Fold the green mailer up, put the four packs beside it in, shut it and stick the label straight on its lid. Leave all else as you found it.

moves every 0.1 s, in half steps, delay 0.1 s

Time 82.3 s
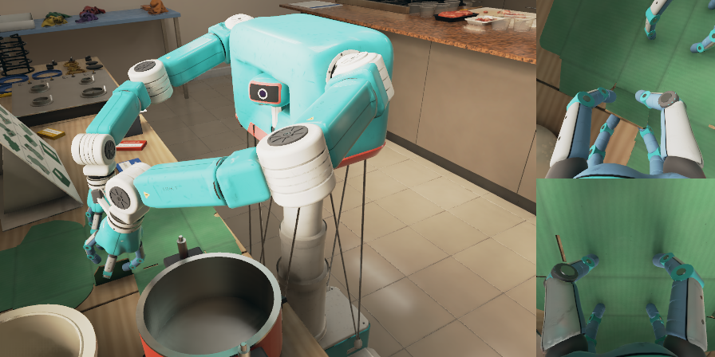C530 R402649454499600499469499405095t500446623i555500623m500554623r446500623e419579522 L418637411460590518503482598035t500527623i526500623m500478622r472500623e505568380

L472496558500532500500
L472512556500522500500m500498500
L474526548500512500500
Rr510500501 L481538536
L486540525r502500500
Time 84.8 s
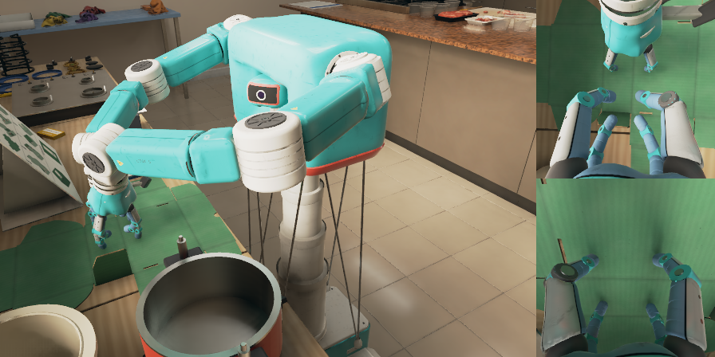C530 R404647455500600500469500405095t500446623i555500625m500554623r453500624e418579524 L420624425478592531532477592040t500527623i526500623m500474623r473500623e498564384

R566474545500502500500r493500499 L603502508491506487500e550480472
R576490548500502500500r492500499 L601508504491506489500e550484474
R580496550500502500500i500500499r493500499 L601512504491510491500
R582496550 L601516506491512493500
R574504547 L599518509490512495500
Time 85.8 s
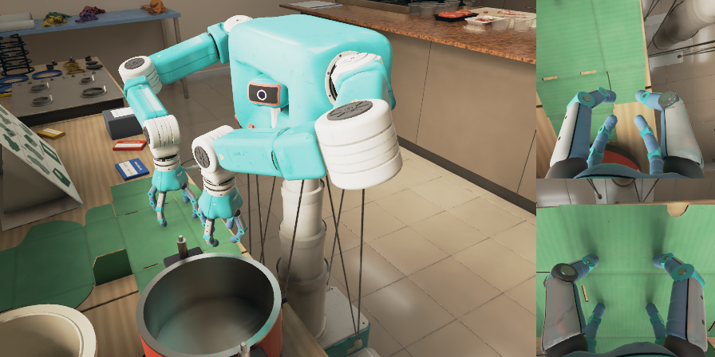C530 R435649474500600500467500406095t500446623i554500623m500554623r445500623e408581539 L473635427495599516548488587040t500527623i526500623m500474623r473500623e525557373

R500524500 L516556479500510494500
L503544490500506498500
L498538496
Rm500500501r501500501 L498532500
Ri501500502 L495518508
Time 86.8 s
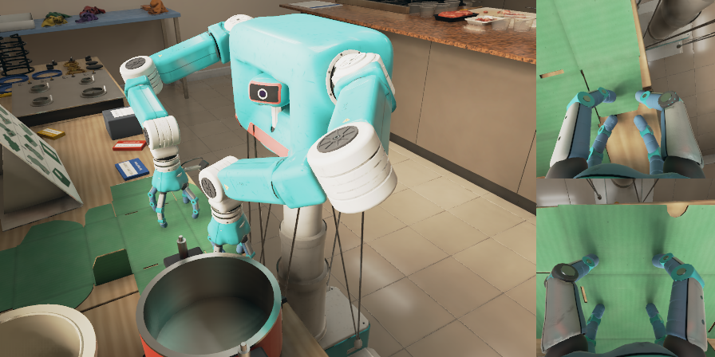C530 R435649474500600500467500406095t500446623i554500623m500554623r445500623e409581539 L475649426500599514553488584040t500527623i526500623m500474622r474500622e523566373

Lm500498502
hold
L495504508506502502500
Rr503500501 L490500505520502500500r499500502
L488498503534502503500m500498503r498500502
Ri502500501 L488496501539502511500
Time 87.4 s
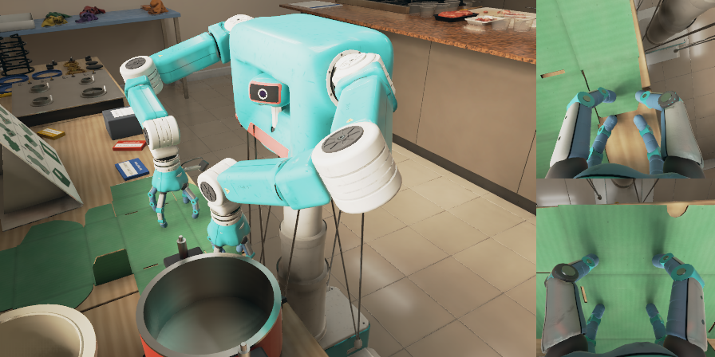C530 R435649474500600500467500406095t500446623i554500623m500554623r445500623e409581539 L475649426500597525553479582040t500527623i526500623m500474622r474500623e527566372

L488496503536502519500r498500501
Rr503500502 L490496507522504528500
Rt500501500 L493496509507504536500m500497502
Rr504500502 L493496513497498536500m500499501
Ri503500501 L493494515494490533500m500502500
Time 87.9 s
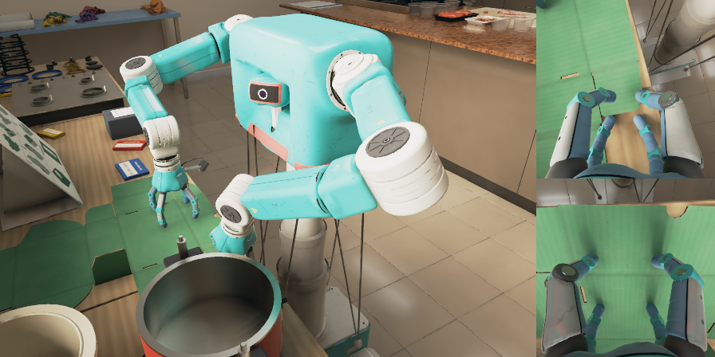C530 R435649474500600500467500406096t500445623i553500623m500555623r445500623e409581539 L475648425480590538557479579045t500527623i526500623m500469625r474500623e538566371

L493494515494480529500m500505499
Ri504500501r505500501 L491494517496474522500m500507498r497500500
L489496515501468512500m500509497
L489496513502464506500m500510497
Ri505500501r506500501 L489498513504464502500m500510497
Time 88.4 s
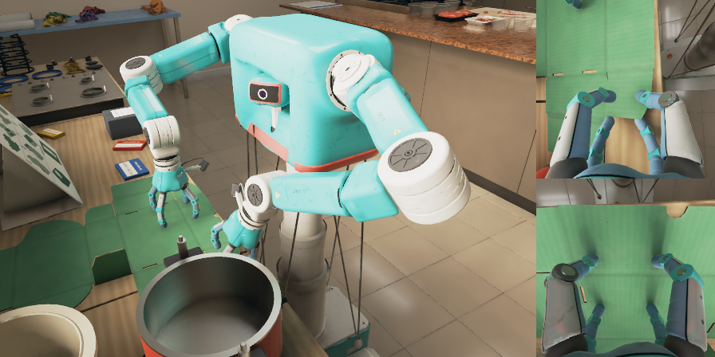C530 R435649473500600500467500406096t500445623i553500623m500555623r444500623e409581539 L473647427457587524539494592046t500527623i526500623m500468625r471500624e546570371

L489498511504466502500m500511497
L493498509504478502500m500511497r502500500
Ri506500501 Lm500511497e494508502
Rr507500501 L496500506m500512496r503500499
Rt500501499 L496500506502500500500r504500499
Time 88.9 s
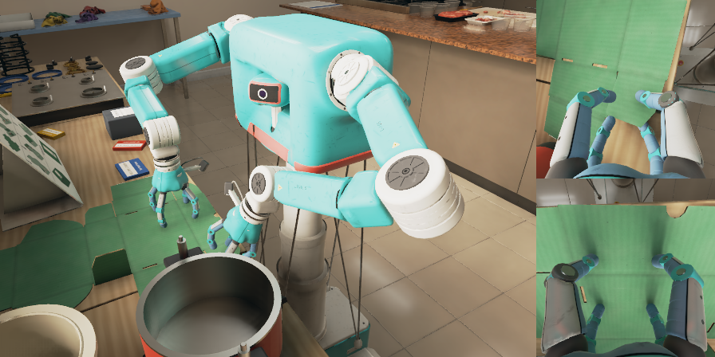C530 R435649474500600500467500406096t500446623i553500623m500555623r445500623e409581539 L472647427451586515519494598044t500527623i526500623m500470624r470500624e546576372

Ri506500501 Lm500513496
Ri506500501 Lm500513496
Rr507500501 L496498506502498500500m500514496r504500500
Rt500499501i506500501 L495498508504486498500r505500500
L493496511506472496500m500515495r505500499
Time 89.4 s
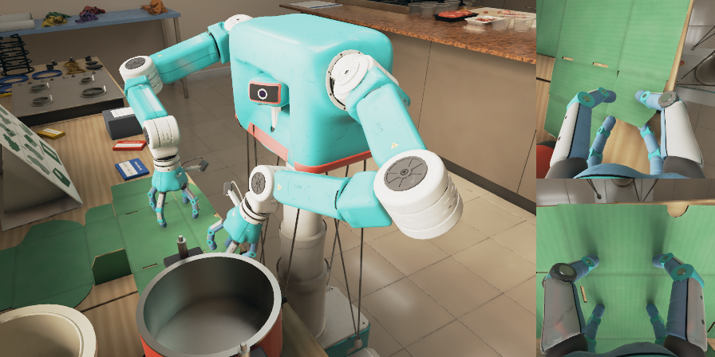C530 R434649474500600499467499406095t500447622i554500623m500555623r445500623e408581539 L472647427451586513516495599043t500527623i526500623m500471623r471500623e546577372

L493494511512468493500r505500499
L493490509515470491500r506500499
L492484507517474491500r506500499
L493476511515482491500e484488497
L491466515510502493500m500507499r500500499e480474496
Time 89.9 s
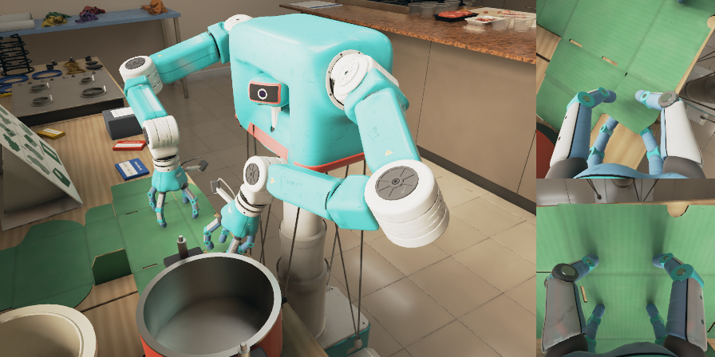C530 R434649474500600499467500406095t500446623i554500623m500555623r445500623e408581539 L471644429455589509489485598033t500527623i526500623m500480620r476500623e543581373

Rr507500502 L488460523506522496500m500502500r498500500
L483460535502532498500m500499501r497500500
Ri506500500 L478466548500536500500m500494502r498500500
L474480556500536500500m500491503r499500500
L472494560500532500500m500491503
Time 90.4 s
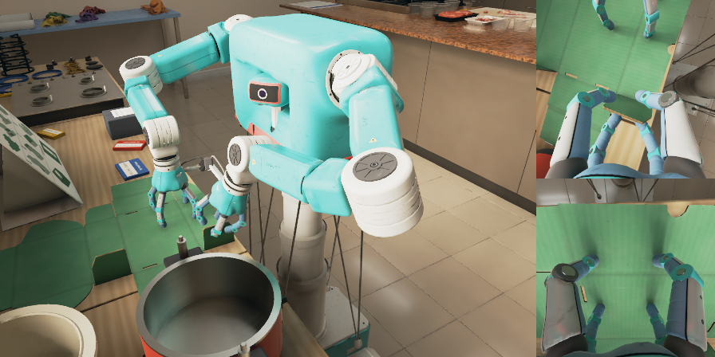C530 R434649474500600499467499406095t500446623i554500623m500555623r446500623e409581539 L466635439461590521512482598032t500527623i526500623m500481621r473500623e534575372

L474512558500522500500
L478526550500512500500
Ri507500500r507500501 L481534538e457536521
L486536527m500499500
L491530515
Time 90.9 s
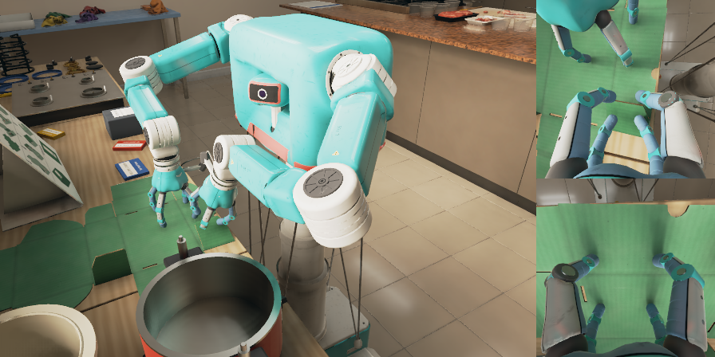C530 R434649474500600500467500406095t500446623i554500623m500555623r446500623e409581539 L460641452465590527526482595040t500527623i526500623m500474623r473500623e518583377

Rt500499499 L496524506r501500500
L498512502
L498500500
Ri506500501 L500482496
R504522500t500501501 L502464494r499500501
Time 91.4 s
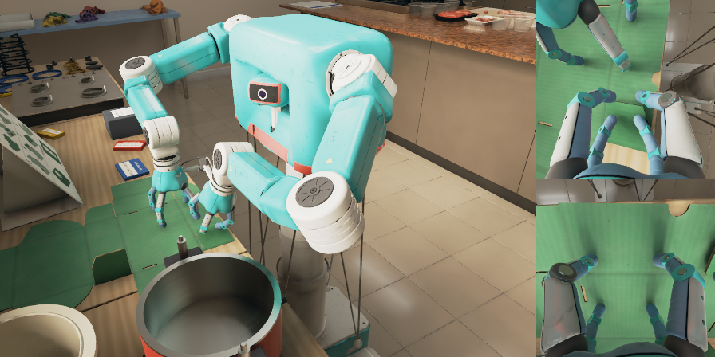C530 R434649474500600499467499406096t500445622i555500623m500555623r446500623e409581539 L459645454465590527526482595040t500527623i526500623m500473623r474500623e516588379

R504512500 L503446488504504498500
R504498500 L507434483506508494500
R504486500r506500501 L509422481505512490500
R504474500i501500500 L509420483505514490500
R502476500i496500500r497500500 L507448489504508494500
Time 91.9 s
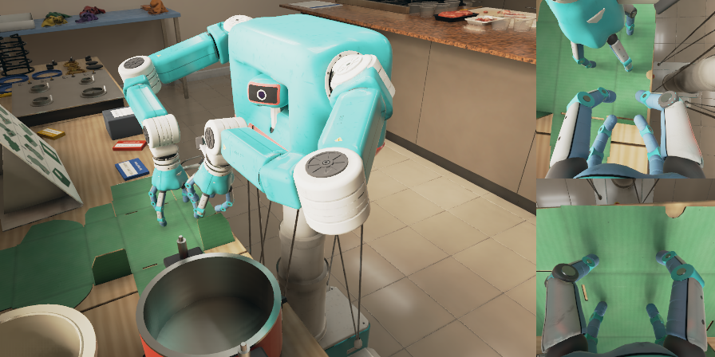C530 R435647474500600500467500406095t500446623i560500624m500555623r451500624e408580539 L461628450472590532531477592040t500527623i526500623m500473623r473500624e518576376

R500490500i495500499r495500499
Ri495500499 L502498500
Rr496500499
Ri499500500
hold
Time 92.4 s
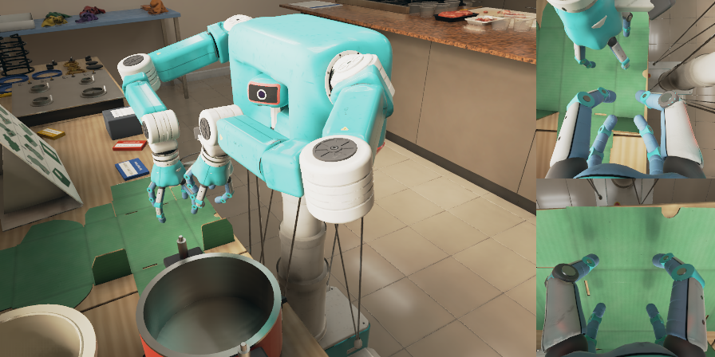C530 R434645473500600500467500406095t500446623i554500623m500555623r447500623e408579539 L461624449474590534532475591040t500527623i526500623m500473623r473500624e519570375

L502500502
L504500504e498494500
hold
hold
Rt500502500i498500500m500498500r502500500 Lt500501500i502500501m500498500r499500500
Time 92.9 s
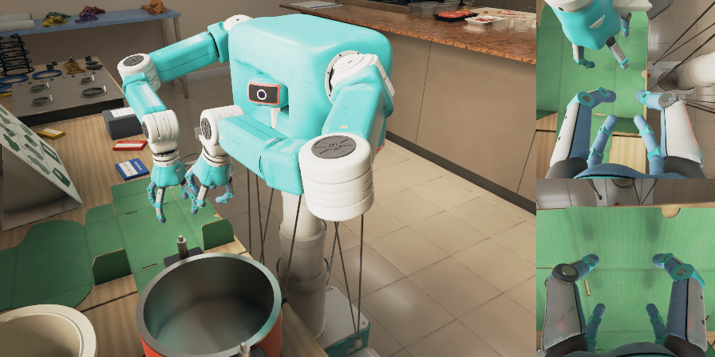C530 R434645473500600500467500406095t500446623i554500623m500555623r446500623e408579539 L462624450474590534532475591040t500527623i526500623m500473623r473500624e519570374

Rt500510500i490500500m500490500r510500500 Lt500510500i511500501m500490500r490500500
Rt500512500i488500500m500488500r512500500 Lt500518500i519500501m500482500r482500500
Ri488500500m500488500r512500500 Lt500524500i525500500m500475500r475500500
Rt500505500i488500500m500488500r512500500 Lt500519499i521500499r479500499
Rt500503500i488500500m500488500r512500500 Li513500499m500487499
Rt500506500i488500500m500488500r512500500 Lr494500499
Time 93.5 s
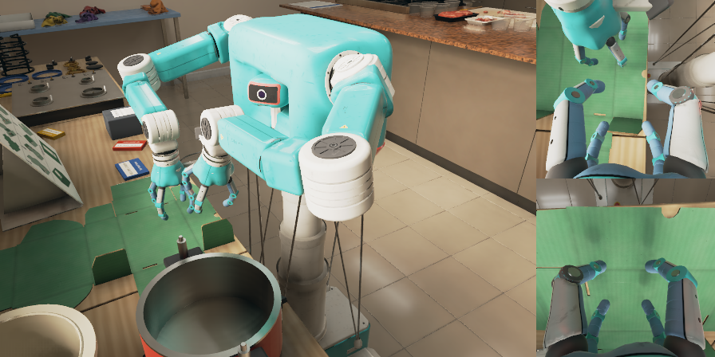C530 R434645473500600500467500406071t500458623i542500623m500542623r459500623e408579539 L462624450474590534532475591084t500549623i548500624m500452624r452500624e519570374

Rt500512500i489500500m500488500r511500500 Lt500502500
Rt500512500i495500500m500495500r505500500
Rt500508500i495500500m500495500r505500500 Lm500499500
Rt500505498i490500497m500491497r509500497
Rt500501500i499500500m500499500r501500500
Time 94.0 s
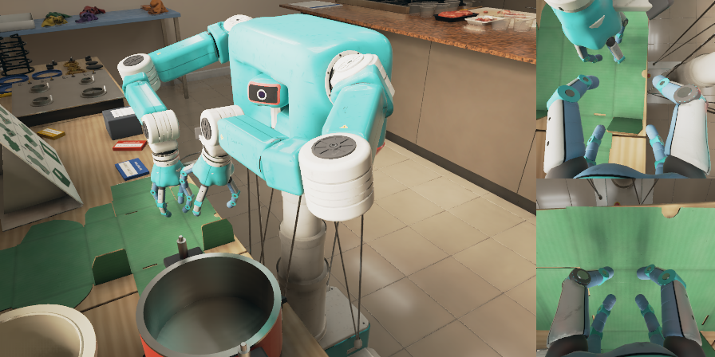C530 R434645473500600500467500406045t500470624i529500623m500529623r471500623e408579539 L462624450474590534532475591095t500555623i554500623m500446623r446500623e519570374

Rt500505498i495500498m500495498r505500498 L502496500500502500500
Rt500499500i503500501m500502501r498500501 L496500500494522504500
Rt500502500i498500500m500498500r502500500 L486504497485550509500
Rt500504499i493500498m500492498r507500498 L480508498479568512500
Rt500508498i488500496m500488496r512500496 L478508498479572512500
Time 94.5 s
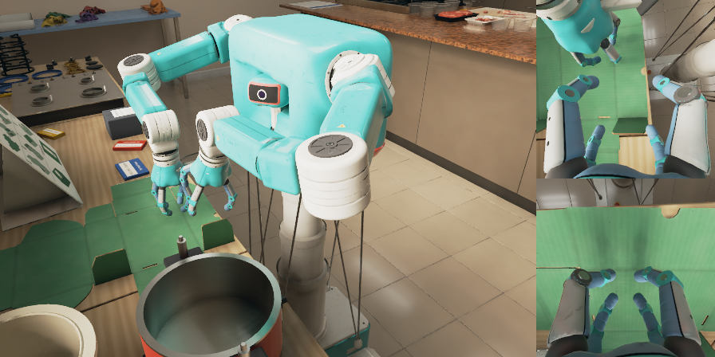C530 R435645473500600500467500406039t500473622i525500622m500525622r475500622e408579539 L460624449477591534549481585095t500555623i554500623m500446623r446500623e517569375

Rt500499501i503500501m500503501r497500501 L480506498479572514500
R502496502 L482508495479572514500
R497484516t500495502 L482508497479572514500
R489470537 L482508499479572512500
R486470559496506498500 L484508499479572512500
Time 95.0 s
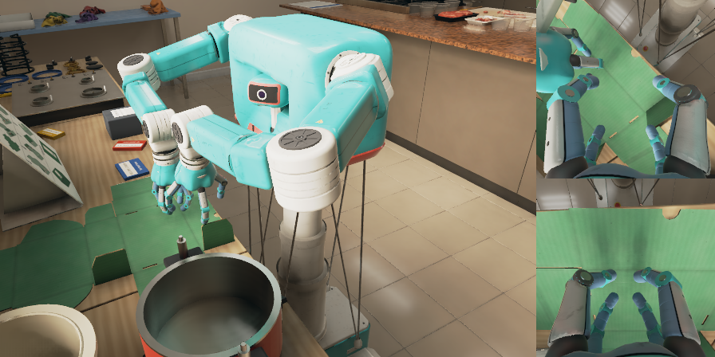C530 R434644475500600500467500406037t500474623i525500623m500524623r475500623e407578541 L455628448488595528594501535095t500555623i554500623m500446623r446500623e508568379

R488482579490514499500 L486510499479572514500
R491494591488518499500 L484520501477564510500e463496521
R493502593488518499500 L480532501474554504500e452496530
R492508587488518497500 L484550503474534496500
R494512579488518499500e498502600 L490568505473512490500
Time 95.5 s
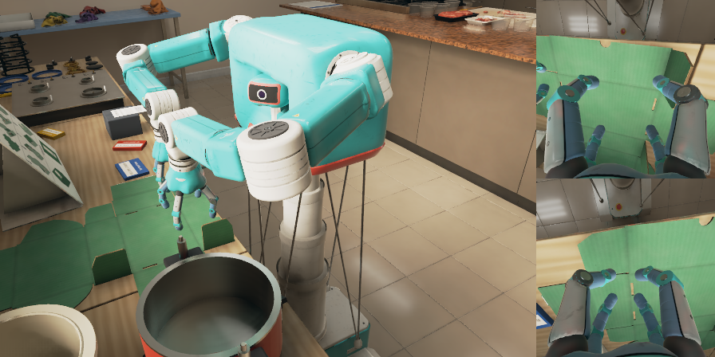C530 R431641496500600491456492411039t500473623i526500623m500526623r474500623e400577565 L450633447494599513596509472095t500555623i554500623m500446623r446500623e497567385

R496516558490514499500 L496566506481502493500
R501524536494508498500 L500556504
R503530518 L502544500
R502530504 L502532500500498500500
R504520494 L502522500
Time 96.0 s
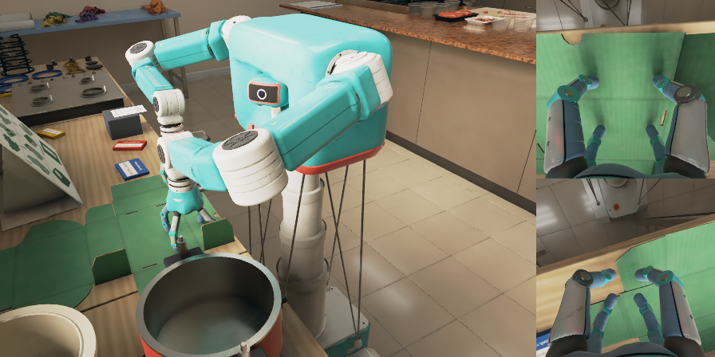C530 R431647509500599484446486417039t500473623i526500623m500526623r474500623e401580582 L448649448499600500594501466096t500555623i554500623m500446623r446500623e490575392

R505508486 Lt500499501
R507506481
R507504481 Lt500498501
R507504483 Li500500501
Rt500499501
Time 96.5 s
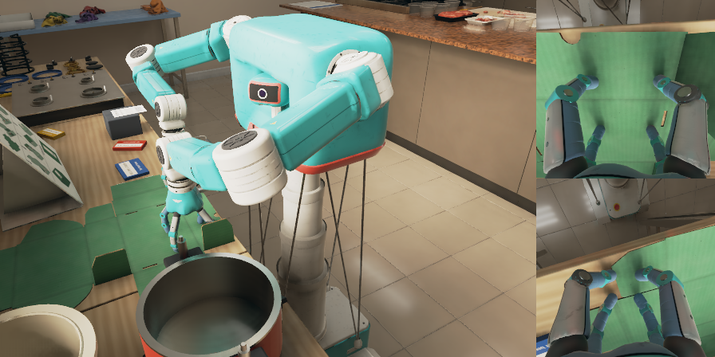C530 R431649507500599485447487416039t500474622i526500623m500526623r474500623e401582579 L448649448501600499594499466096t500555623i554500622m500446623r446500622e489575393

Rt500500501 Li501500502r500500502
R509506489
Lt500497501
R509502491486502497500
R512498495470502496500t500501502 Lr500500501
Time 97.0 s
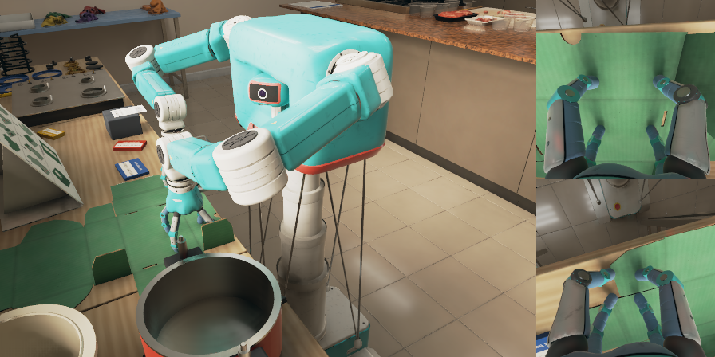C530 R431648507499599486447487416041t500472623i526500623m500526623r474500623e401582578 L448649448500600499594499466096t500555623i553500623m500446623r446500623e489575392

R510496497461500491500
R508496497461500485500t500502501
R506498494472502476500 Li502500501
R505498490489502467500
R503496484501498464500 Lt500497500i503500501
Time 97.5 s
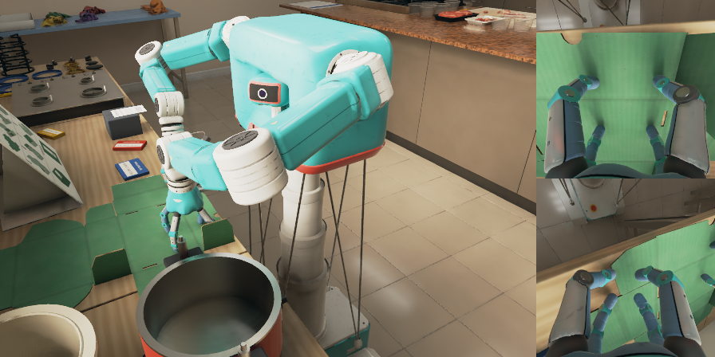C530 R431647508509592461445472421040t500473624i526500623m500526623r474500623e405583595 L449649448500600499594499465096t500555623i553500623m500446623r445500623e489575392

R503492482505492465500
R505492482506482469500t500504499
R507492481504474476500t500506498r499500500
R509494483503468486500 Li503500501
R511496483500464494500t500507498
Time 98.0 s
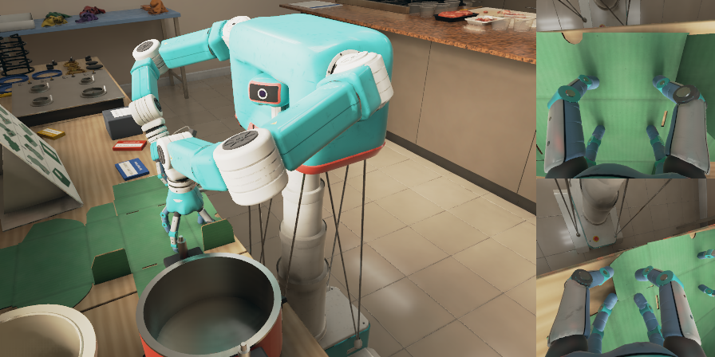C530 R432646507538587470451492413043t500470625i526500623m500526623r473500623e403581592 L449649448500600500594500465096t500555623i553500623m500446623r445500623e489575392

R511496485498464498500t500507498
R511496485498464498500t500507498r503500500e493500460
R511498485498462500500t500507498 Lt500496500i504500500r501500500
R509496487496460502500r505500500
R509496489490462505500
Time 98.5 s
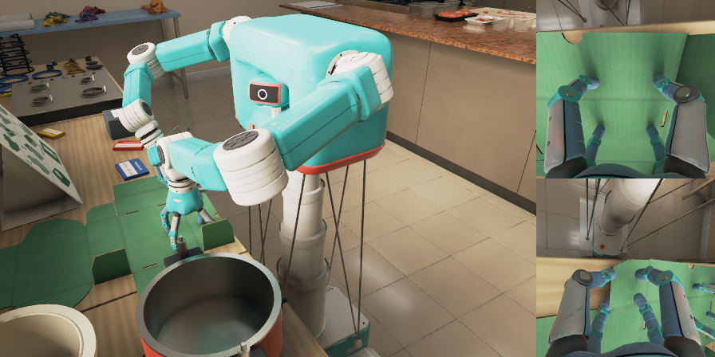C530 R434646506548587486483494402040t500473623i526500623m500526623r470500624e401581582 L449649448500600500594500465096t500555623i553500623m500446623r445500623e489575392

R509494489487466509500r507500499 Li504500501
R509486489485472511500r507500498
R507476489485478509500r508500498 Lr502500501
R507468487488494507500r503500499 Lt500496501
R510460479494516504500t500498500 Li505500501r502500502
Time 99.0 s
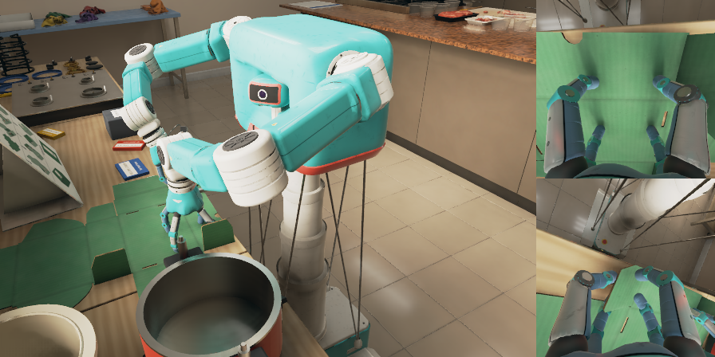C530 R436643504545589491512484402035t500477622i526500623m500526623r474500623e401580578 L449649448500600500594500465096t500555623i554500623m500446623r445500622e489575392

R515460465496530502500t500496501
R521464454498536500500t500496501
R524474444500536498500t500497501
R525488438500534500500r501500500
R526506440500526500500e504506444
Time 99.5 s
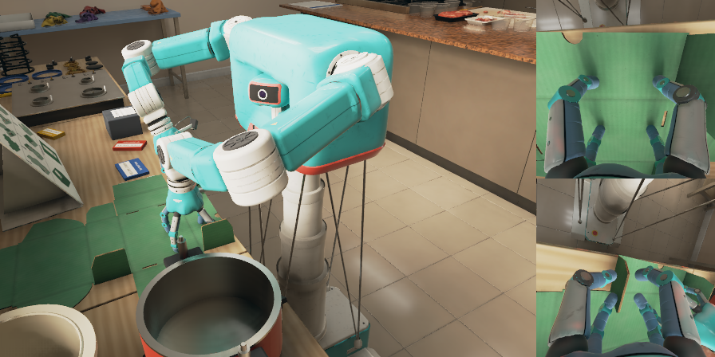C530 R441635494539590478487481403038t500474623i526500623m500526623r475500623e400577574 L449649448500600500594500465095t500555623i554500623m500446623r445500623e489575392

R524522446500516500500r500500499 Lr502500501
R519532456 Li506500500
R514538467r499500500
R506536479 Lt500495500
R503526490
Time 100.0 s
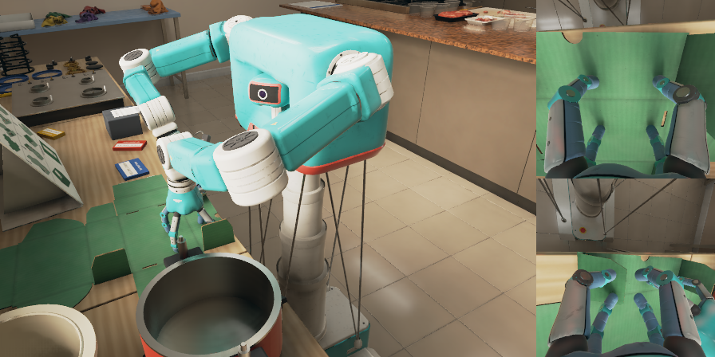C530 R447641481535590473475482405039t500473623i526500623m500526623r475500622e402582561 L449649448500600500594500466096t500555623i554500623m500446623r446500623e489575392

R502514496 Lr502500501
R500504498r498500501
R498488500
R498468502
R495450508498504502500
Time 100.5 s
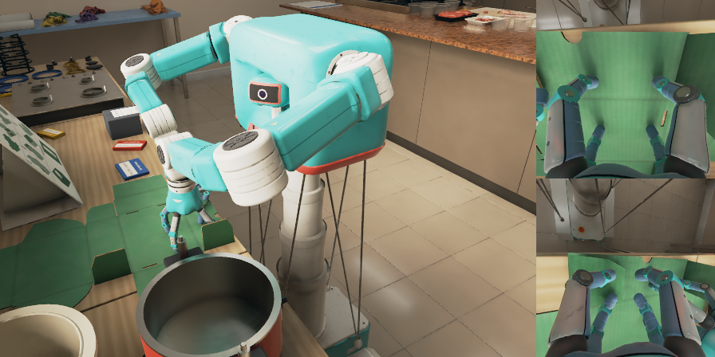C530 R447644479535590473475481405039t500473623i526500623m500526623r474500623e403584560 L448649448500600500594500466095t500554623i554500623m500446623r446500623e489575392

R493436515496508504500 Lt500497501
R491426519494510506500
R491418519493512511500
R493442513495508508500
R496476504
